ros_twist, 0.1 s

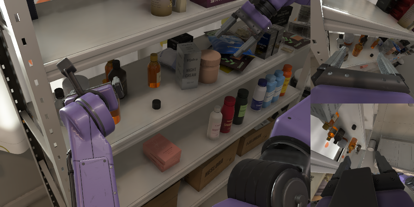R 451 -113 1201, 31 60 -74, -91 -2 -40, 76. L 482 326 1207, 80 -48 -36, -42 -88 22, 94. Camera -35 563 1605, 61 -49 -62, -62 -78 0

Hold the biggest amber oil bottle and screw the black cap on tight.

right_twist: {linear: {x: 0.044, y: 0.110, z: -0.182}, angular: {x: -0.90, y: -0.67, z: 0.60}}
right_gripper: {position: 0.073}
left_twist: {linear: {x: 0.078, y: -0.109, z: -0.118}, angular: {x: 0.03, y: -0.21, z: 0.16}}
left_gripper: {position: 0.094}
